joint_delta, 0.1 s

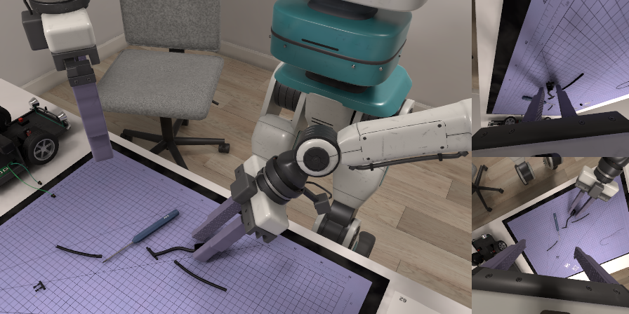R joints 100 11 -81 45 -91 104 -112, 607 -137 249, 0 0 -100, 56 83 0, 128. L joints 80 31 -106 93 -121 31 -151, 569 10 27, 43 -51 -75, 76 65 0, 32. Torso joints 297. Camera 882 277 601, -62 -40 -68, -55 84 1

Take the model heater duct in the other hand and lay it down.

L507502501506506505499500
